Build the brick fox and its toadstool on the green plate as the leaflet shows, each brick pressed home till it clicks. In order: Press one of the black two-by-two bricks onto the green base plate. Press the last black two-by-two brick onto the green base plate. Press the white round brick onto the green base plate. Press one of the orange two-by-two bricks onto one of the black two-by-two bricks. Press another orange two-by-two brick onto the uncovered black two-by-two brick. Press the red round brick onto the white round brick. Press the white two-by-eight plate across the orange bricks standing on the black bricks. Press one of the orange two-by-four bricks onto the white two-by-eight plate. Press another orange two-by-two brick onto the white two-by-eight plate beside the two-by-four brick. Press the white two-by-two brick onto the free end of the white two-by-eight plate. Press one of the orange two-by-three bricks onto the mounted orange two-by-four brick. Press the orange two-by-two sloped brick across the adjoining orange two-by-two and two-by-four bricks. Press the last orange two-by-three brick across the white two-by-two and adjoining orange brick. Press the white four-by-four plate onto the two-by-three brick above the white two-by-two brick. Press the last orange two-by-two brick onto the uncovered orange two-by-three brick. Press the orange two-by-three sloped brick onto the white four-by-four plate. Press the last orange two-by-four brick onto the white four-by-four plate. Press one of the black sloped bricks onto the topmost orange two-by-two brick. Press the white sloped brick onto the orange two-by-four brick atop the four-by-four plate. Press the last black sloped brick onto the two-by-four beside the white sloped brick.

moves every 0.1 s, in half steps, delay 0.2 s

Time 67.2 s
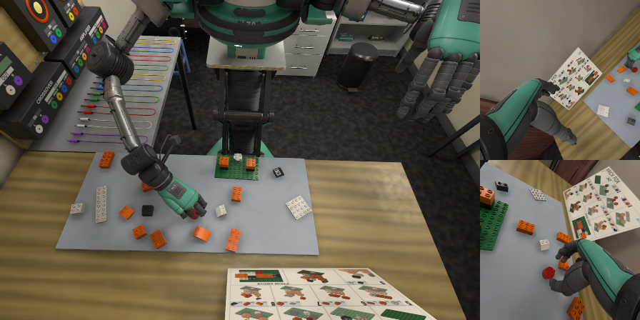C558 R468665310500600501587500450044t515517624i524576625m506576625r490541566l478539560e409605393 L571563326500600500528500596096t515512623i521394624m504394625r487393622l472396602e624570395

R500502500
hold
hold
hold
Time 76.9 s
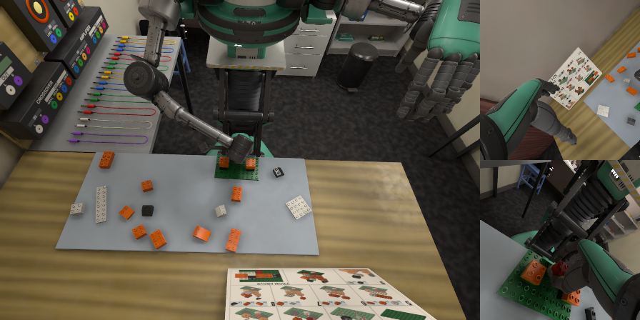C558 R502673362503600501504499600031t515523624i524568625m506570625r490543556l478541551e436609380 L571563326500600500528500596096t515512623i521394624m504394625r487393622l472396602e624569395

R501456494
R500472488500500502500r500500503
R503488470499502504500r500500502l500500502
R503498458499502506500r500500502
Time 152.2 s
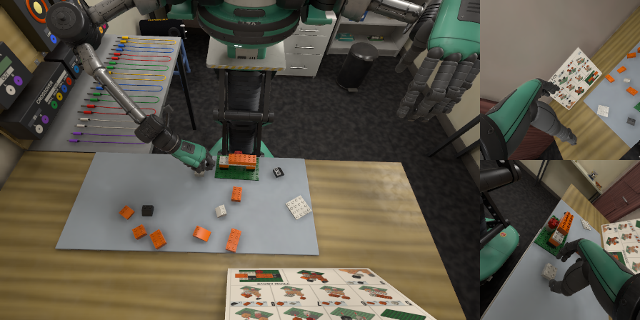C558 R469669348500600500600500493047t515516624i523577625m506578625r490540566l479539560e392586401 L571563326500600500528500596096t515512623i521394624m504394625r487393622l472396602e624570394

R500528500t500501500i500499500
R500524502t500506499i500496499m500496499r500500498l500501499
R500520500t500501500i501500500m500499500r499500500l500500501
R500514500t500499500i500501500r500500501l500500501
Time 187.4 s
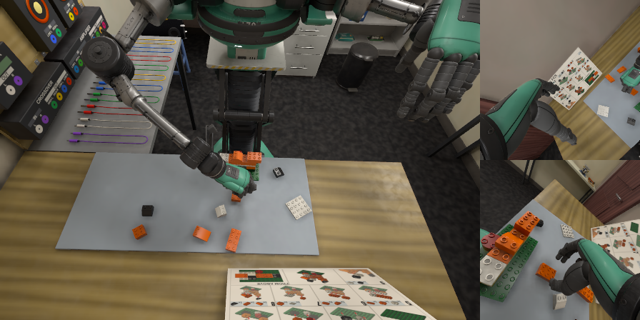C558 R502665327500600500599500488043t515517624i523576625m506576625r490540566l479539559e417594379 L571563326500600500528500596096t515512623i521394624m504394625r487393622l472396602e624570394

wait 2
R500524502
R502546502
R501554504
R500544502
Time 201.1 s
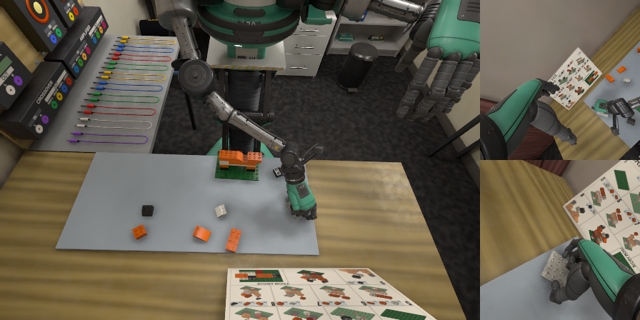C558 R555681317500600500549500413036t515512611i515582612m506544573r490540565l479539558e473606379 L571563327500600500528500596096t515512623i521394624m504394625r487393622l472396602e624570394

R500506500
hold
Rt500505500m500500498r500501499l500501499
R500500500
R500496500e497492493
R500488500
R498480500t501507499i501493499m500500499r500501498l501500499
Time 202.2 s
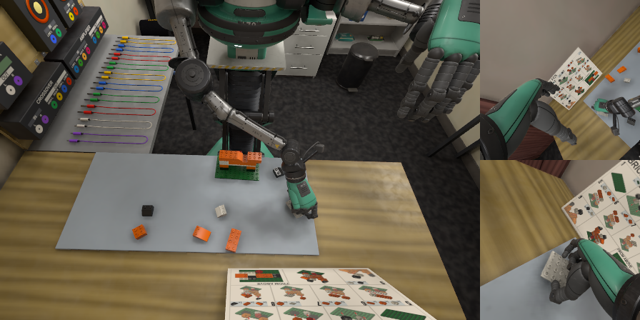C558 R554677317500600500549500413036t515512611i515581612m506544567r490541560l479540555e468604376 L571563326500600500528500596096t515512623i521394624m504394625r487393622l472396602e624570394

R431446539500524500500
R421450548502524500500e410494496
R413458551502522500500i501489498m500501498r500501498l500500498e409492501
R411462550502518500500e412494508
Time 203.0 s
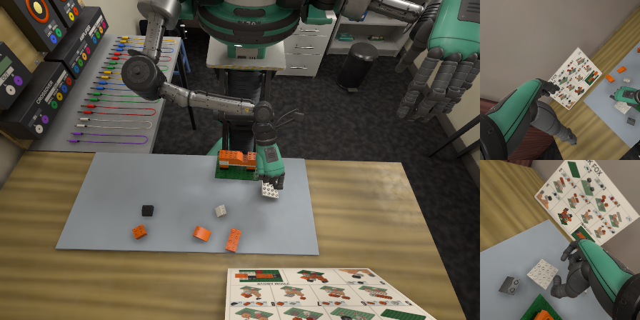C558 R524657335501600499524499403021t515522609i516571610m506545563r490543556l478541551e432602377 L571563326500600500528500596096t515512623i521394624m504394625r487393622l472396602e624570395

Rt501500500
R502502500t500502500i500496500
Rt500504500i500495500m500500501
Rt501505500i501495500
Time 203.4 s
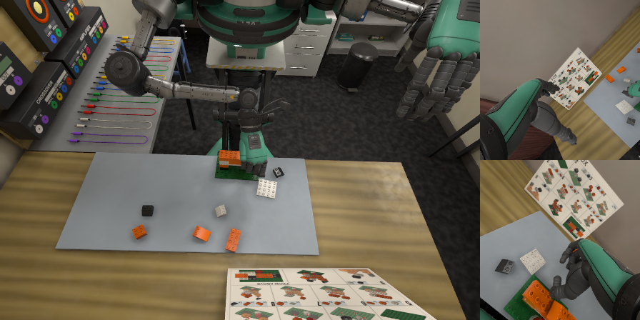C558 R517655339500600500519500402016t517522606i518563608m506544573r490540566l479539560e428602378 L571563326500600500528500596096t515512623i521394624m504394625r487393622l472396602e624570394

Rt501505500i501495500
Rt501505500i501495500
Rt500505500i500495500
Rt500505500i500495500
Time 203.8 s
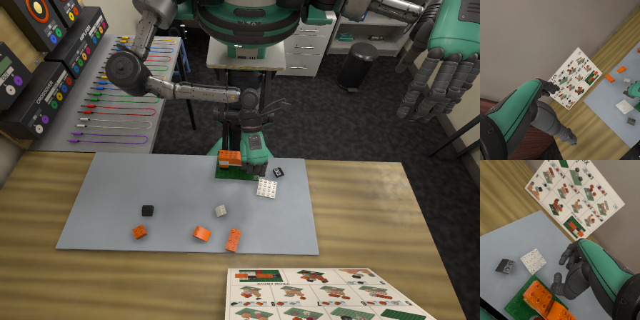C558 R517655339500600500519500402008t518528606i519557608m506543574r490540566l479539560e428602378 L571563326500600500528500596096t515512623i521394624m504394625r487393622l472396602e624570394

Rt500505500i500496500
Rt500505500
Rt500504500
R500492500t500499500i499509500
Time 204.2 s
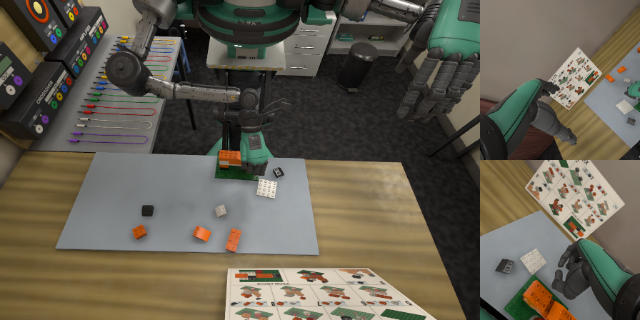C558 R517655339500600500519500402000t518533607i519552608m506543574r490540566l479539560e428602378 L571563326500600500528500596096t515512623i521394624m504394625r487393622l472396602e624570394

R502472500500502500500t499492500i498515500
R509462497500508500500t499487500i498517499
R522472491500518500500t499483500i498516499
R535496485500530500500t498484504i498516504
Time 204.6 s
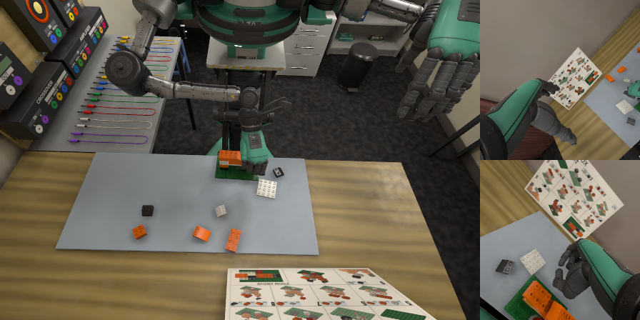C558 R517651339500600500518500402007t517531607i518562608m506544574r490540566l479539560e429601377 L571563326500600500528500596096t515512623i521394624m504394625r487393622l472396602e624570394

R543522483500536500500
R543546483500538500500
R534562487498534500500e568524505
R521568493498526500500e551522508
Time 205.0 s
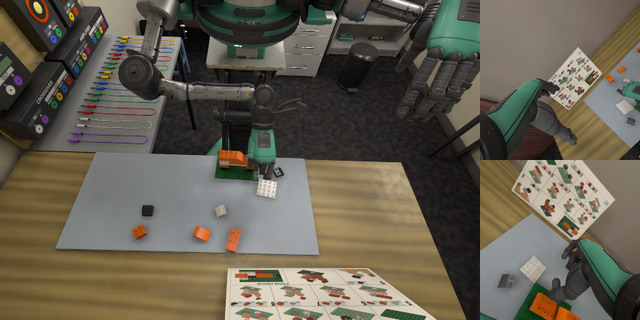C558 R525652336500600500497500400033t515514610i515580612m506544574r490540566l479539560e443605376 L571563326500600500528500596096t515512623i521394624m504394625r487393622l472396602e624570394

R509560495498516500500
R502548498500506500500
R502528498
R500514500
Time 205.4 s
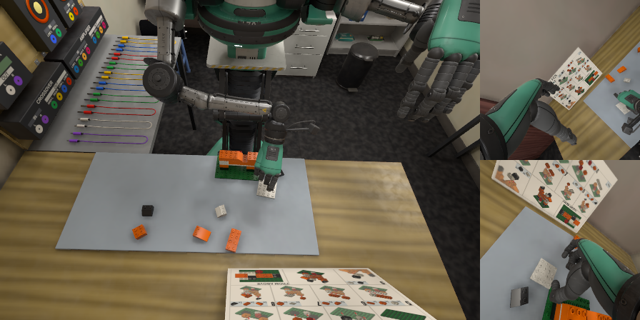C558 R529666334500600500480500402035t515513611i515581612m506544574r490540566l479539560e451609377 L571563326500600500528500596096t515512623i521394624m504394625r487393622l472396602e624570394

hold
hold
R500500500
hold
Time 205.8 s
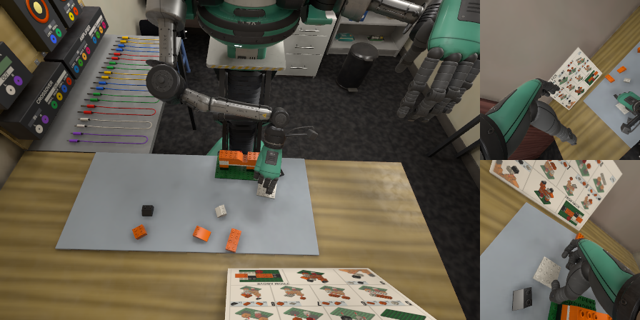C558 R529669334500600500480500402035t515513611i515581612m506544574r490540566l479539560e451610378 L571563326500600500528500596096t515512623i521394624m504394625r487393622l472396602e624570394

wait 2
R500524500
R498550498
R498558500
R500548500
R500534500
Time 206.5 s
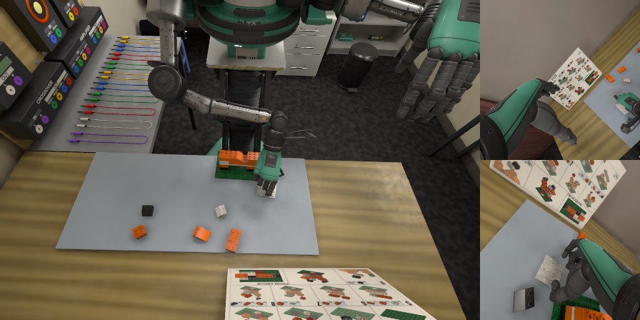C558 R529675333500600500480500402035t515513611i515581612m506544574r490540566l479539560e452612380 L571563326500600500528500596096t515512623i521394624m504394625r487393622l472396602e624570394

R500522500
hold
hold
hold
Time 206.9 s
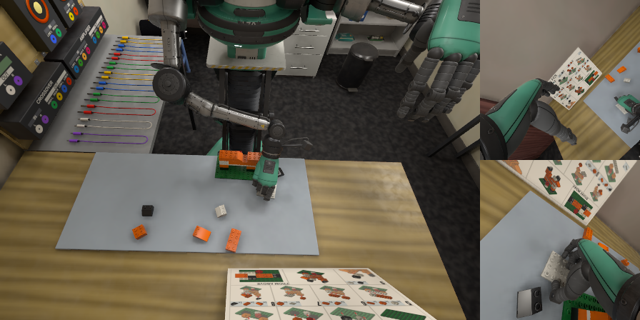C558 R529681333500600500480500402035t515512611i515581611m506544574r490540566l479539560e453614381 L571563326500600500528500596096t515512623i521394624m504394625r487393622l472396602e624570394

R498506502500498500500t501503496i501498496
R498508502498498502500t500500499i501495496
R498508500498500502500
R500504500t500502501i500498501e503496496
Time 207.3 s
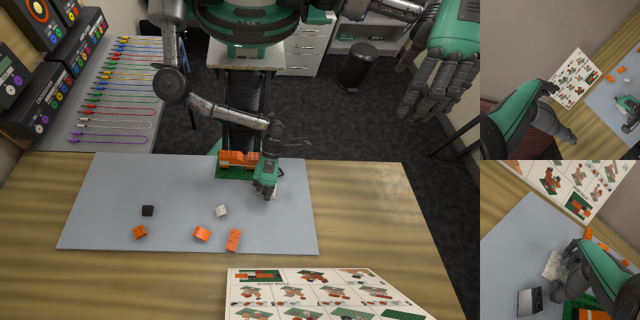C558 R529682334500600498481498402033t516514609i516579608m506544574r490540566l479539560e453614381 L571563326500600500528500596096t515512623i521394624m504394625r487393622l472396602e624570394

R500506500t500505500i500497501m500500498r500500498l500500498
Rm500500497r500500497
Rm500500497l500500497
Rm500500497r500500497
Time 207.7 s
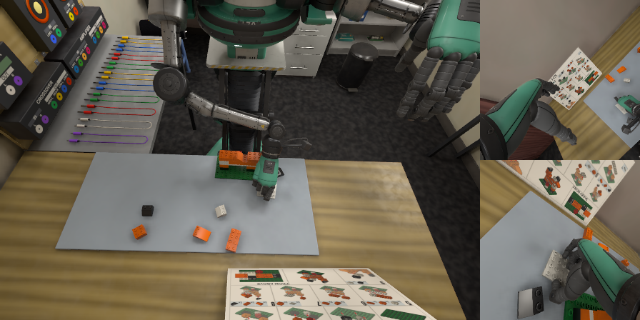C558 R529682333500600498481498402033t515513609i516579609m506544571r490540564l479539558e454614381 L571563327500600500528500596096t515512623i521394624m504394625r487393622l472396602e624570394

hold
R500504500m500500498r500501498l500501498
R500498500
R500492500
R498486500t501505499i501495499m500500499
R498480500t501506499i501494498r499501499
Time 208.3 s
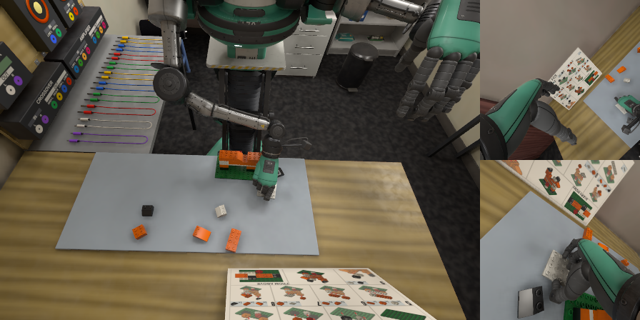C558 R529682334500600498481498402033t515514609i515579609m506544569r490541561l478540555e453614381 L571563326500600500528500596096t515512623i521394624m504394625r487393622l472396602e624570394

R500480500t501507499m500500498r499501498l500500499
R500484500i501493498m500501498l500500498
R500490500t500508498i501492498m500500497r500501498l500501498
hold
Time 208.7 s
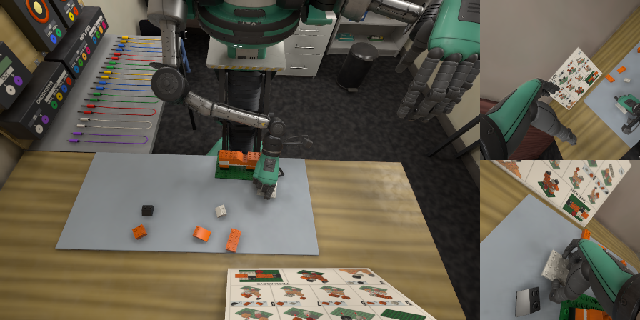C558 R529678333500600498481498402033t516514609i516579609m506544567r490542560l478540554e452613380 L571563326500600500528500596096t515512623i521394624m504394625r487393622l472396602e624570394

Rt501510498i501491498m500500498r500501498l501501498
hold
R500498502m500501498r500501498l500500498
hold
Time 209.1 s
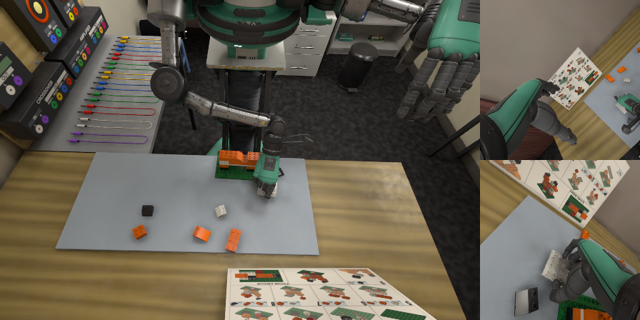C558 R529677333499600498481498402033t515514609i516579609m506544564r490543557l479542552e452613380 L571563326500600500528500596096t515512623i521394624m504394625r487393622l472396602e624570394

R500496500
R500482500
R496462499
R486442500500498500500e474478486
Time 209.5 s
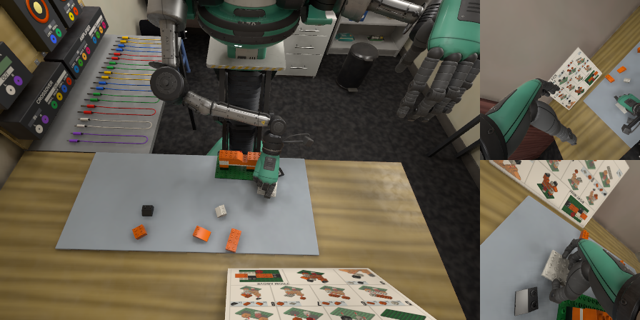C558 R529676334500600498481498402033t515514609i516579609m506545563r490543556l478541551e452612380 L571563326500600500528500596096t515512623i521394624m504394625r487393622l472396602e624570394

R474428500500496500500e460472483
R453424501500494500500e443470487
R435430500502494500500e426472494
R421442501502494500500e415472502
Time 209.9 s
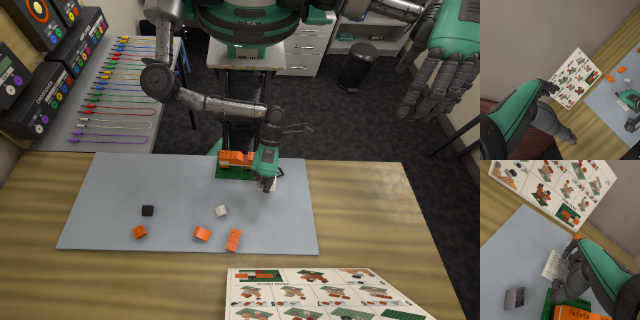C558 R524662334500600498483498401033t515514609i516579609m506545563r490543556l478541551e444607377 L571563326500600500528500596096t515512623i521394624m504394625r487393622l472396602e624570395

R412454504502494500500e409474512
R414460520502494500500
R422464542502494500500
R435470562502494500500
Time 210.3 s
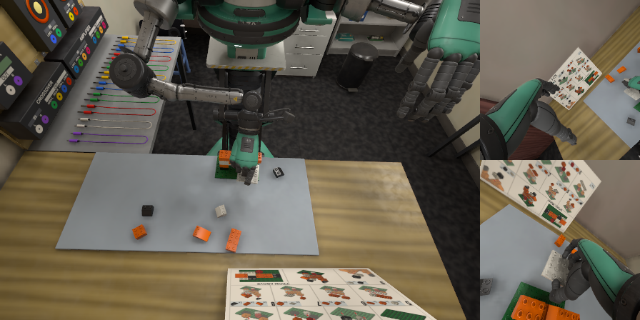C558 R506651335500600499488499401033t515514609i516579609m506545563r490543556l478541551e425602379 L571563326500600500528500596096t515512623i521394624m504394625r487393622l472396602e624570394

R445480574502494500500
R456500574502492500500e444490535
R463520563502492502500
R476536539
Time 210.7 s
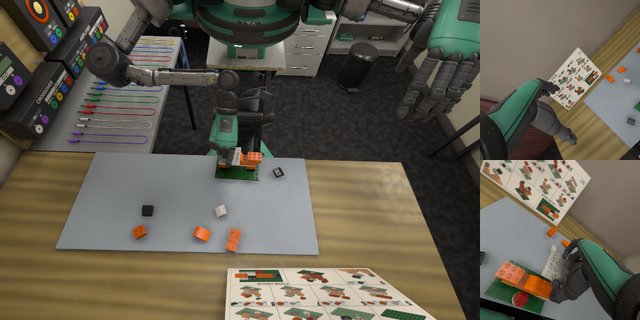C558 R493648351500600499494499400033t515514609i516579609m506545563r490543556l478541551e411599387 L571563326500600500528500596096t515512623i521394624m504394625r487393622l472396602e624570394

R489538520502498500500
R497530508
R500516502
R500506500
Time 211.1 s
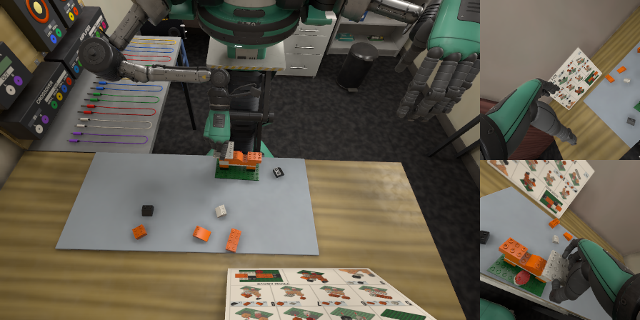C558 R491654355500600500495500400033t515514609i516579609m506545563r490543556l478541551e407601391 L571563326500600500528500596096t515512623i521394624m504394625r487393622l472396602e624570394

hold
R500500500
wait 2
R502508502499502496500
R503516507497504493500
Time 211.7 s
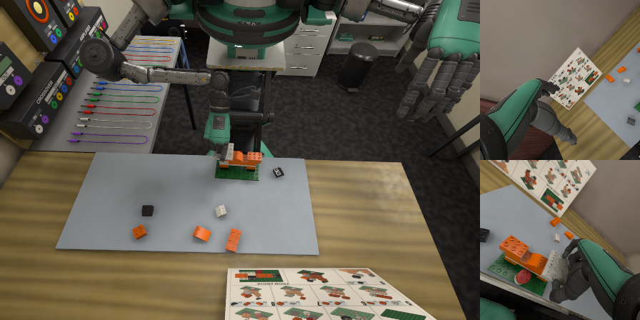C558 R491655355500600500495500400033t515514609i516579609m506545563r490543556l478541551e407601391 L571563326500600500528500596096t515512623i521394624m504394625r487393622l472396602e624570394

R501514504497502495500
R500508502
R498506500
R498506498
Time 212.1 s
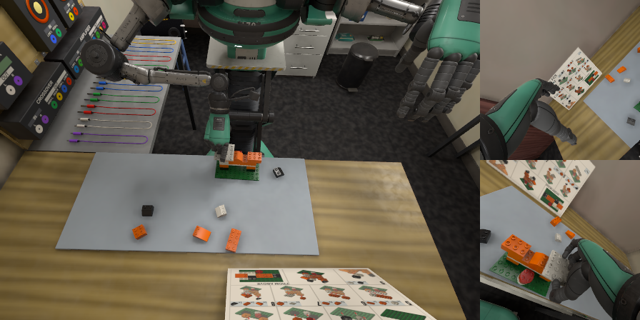C558 R491658356503600498494498400033t515514609i516579609m506545563r490543556l478541551e406603393 L571563326500600500528500596096t515512623i521394624m504394625r487393622l472396602e624570394

R498506498
R498506500
hold
hold
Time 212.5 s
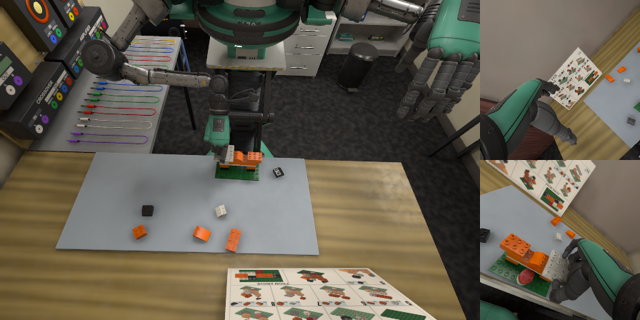C558 R491659355503600498494498400033t515514609i516579609m506545563r490543556l478541551e406603393 L571563326500600500528500596096t515512623i521394624m504394625r487393622l472396602e624570394

hold
R498512500
R498518500
R498524502
R496528501
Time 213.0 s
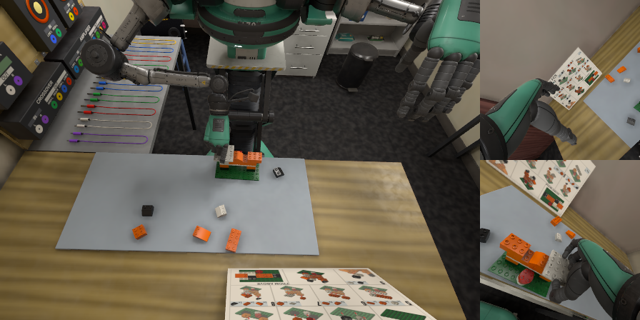C558 R491659355503600498494498400033t516514609i516579609m506545563r490543556l478541551e406603394 L571563327500600500528500596096t515512623i521394624m504394625r487393622l472396602e624570394

R496528501
hold
hold
R496514499t500505500i501495500
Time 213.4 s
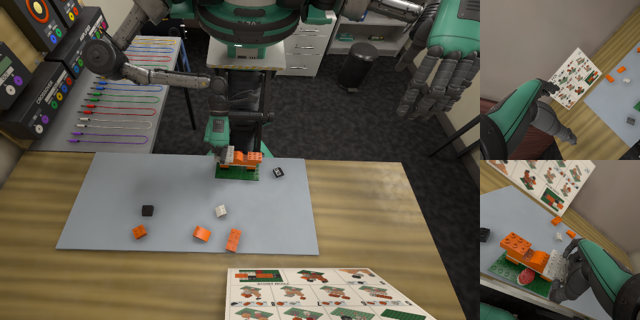C558 R491660356504600497494497400034t516514608i516580607m506545563r490543556l478541551e406603394 L571563327500600500528500596096t515512623i521394624m504394625r487393622l472396602e624570394

R498504500t500500501i500499500e501494494
R500500500t500499501i500501502
R500498500t499498502i499502503
Rt499497504i499503505
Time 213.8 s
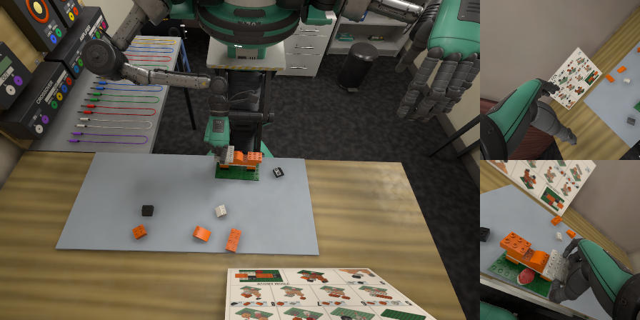C558 R491660356503600498494498400034t516514608i516580608m506545563r490543556l478541551e406603393 L571563326500600500528500596096t515512623i521394624m504394625r487393622l472396602e624570394

R498494500t499497504i499503505
R496478497500502500500i499505506
R493462491502506500500t500499502i499505504
R483450481502516500500i500502502m500499504r500499502l500499501
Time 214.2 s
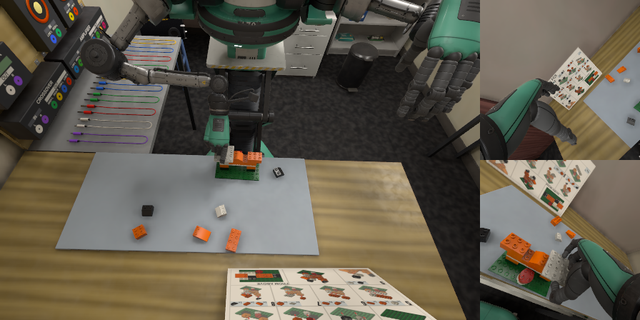C558 R491658355503600498493498400039t515510613i515583614m506545563r490543556l478541551e406602393 L571563327500600500528500596096t515512623i521394624m504394625r487393622l472396602e624570394

R470448471500526500500i500499500m500500506r500497504l501498505
R451458454500534500500m500500506r500499503l500499504
R435474439502536500500m500500506r500499506l501499503e490476498
R425494427502536502500i500499500m500499505l500500502e486478502
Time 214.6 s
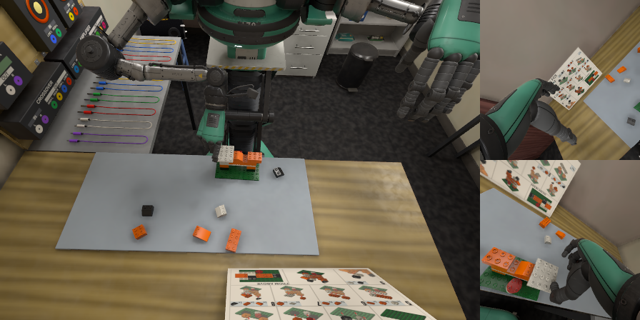C558 R485648349503600498477499403040t515510614i514584615m506544568r490541560l478540554e405599392 L571563326500600500528500596096t515512623i521394624m504394625r487393622l472396602e624570394

R419508422500534502500m500499504r500499505e485484506
R419516422500530500500l500500502
R419520422500528500500m500500501
R419522422502526502500r500500501l501500502
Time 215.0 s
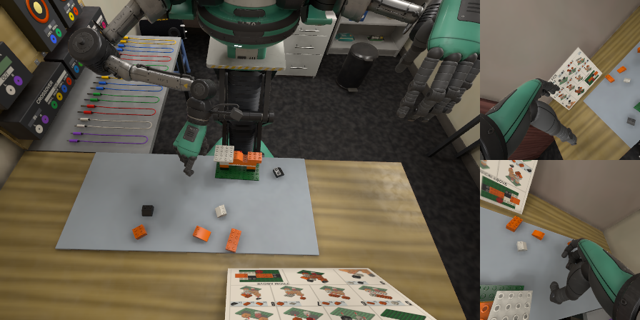C558 R466649331502600499452500413039t515510614i514584615m506543574r490540565l478539557e402595393 L571563326500600500528500596096t515512623i521394624m504394625r487393622l472396602e624570394

R419524422500526502500
R421522422500526500500l501500502
R421524424500528500500
R421526422500530502500e522500477
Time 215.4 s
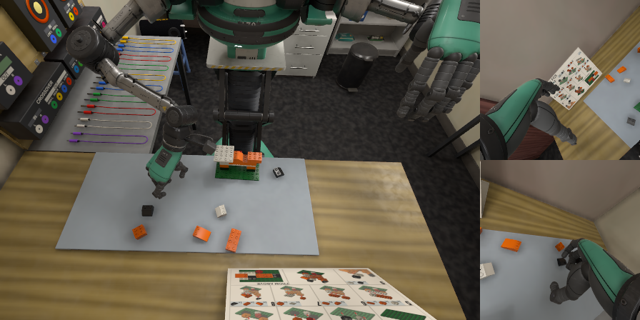C558 R449654315501600500435501424039t515510614i514584615m506543574r490540566l479539559e402595393 L571563326500600500528500596096t515512623i521394624m504394625r487393622l472396602e624570394

R423528425500532502500e531500471
R434528435500532502500
R446526445500530500500
R458528459500522502500
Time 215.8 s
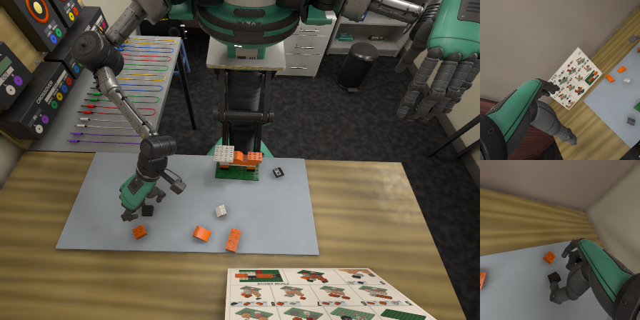C558 R435659301500600500421500438039t515510614i514584615m506543574r490540566l479539559e408596387 L571563326500600500528500596096t515512623i521394624m504394625r487393622l472396602e624570394

R471526469498512502500
R484520483
R495514493
R498506500500500500500
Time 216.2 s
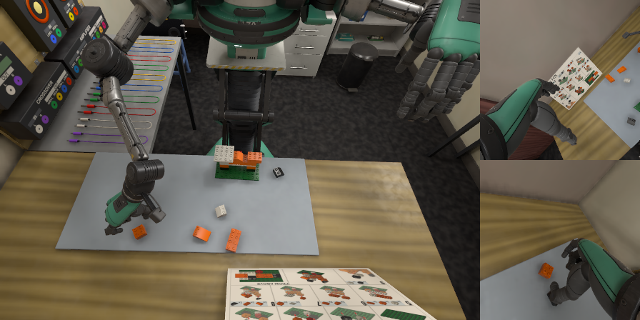C558 R429665294500600500415500447039t515510614i514584615m506543574r490540566l479539559e414597383 L571563326500600500528500596096t515512623i521394624m504394625r487393622l472396602e624570395

hold
hold
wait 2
R500500500t500500501i501501501m500500501
Rt501496505i502506506m499501512
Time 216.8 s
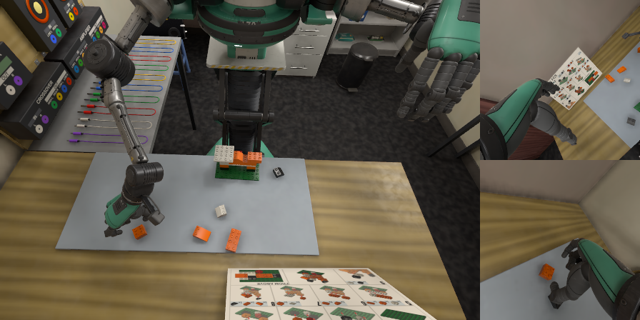C558 R428665294500600500415500447039t515510614i514584615m506543574r490540566l479539559e414598383 L571563326500600500528500596096t515512623i521394624m504394625r487393622l472396602e624570395

Rt502489509i504514509m499510532
Rt499482508i504519507m499538547
Rt499483504i506514503m501559538
Rt500489501i504506501m501545519
Rt501496500i504502500m501527502
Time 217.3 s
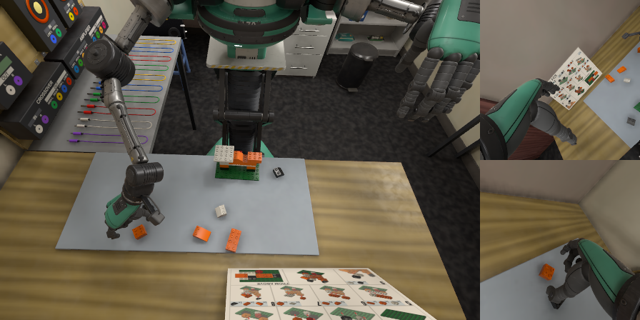C558 R428665294500600500415500447072t515496623i519602625m505564616r490540566l479539559e414598383 L571563326500600500528500596096t515512623i521394624m504394625r487393622l472396602e624570395

Rt500498500m501512499
hold
R500500500t499506501i501494501m500492500
R500504500t500512501i500488501m500488500
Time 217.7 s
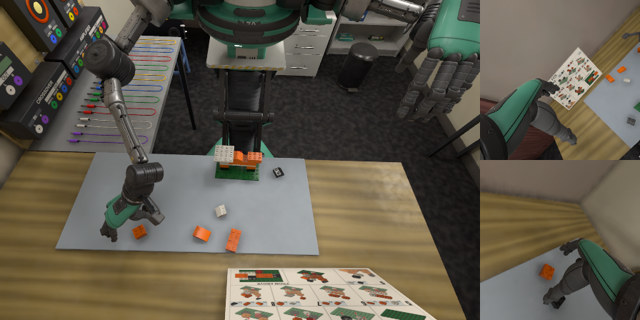C558 R428665294500600500415500447096t515488623i523606624m506605625r490540566l479539559e414598383 L571563326500600500528500596096t515512623i521394624m504394625r487393622l472396602e624570395

R500506500t500516501i500486501m500488500
R500508500t500513500i500488500m500489500
R500508498t500512500i500489500m500488500
R500508498t500513500i500489500m500488500
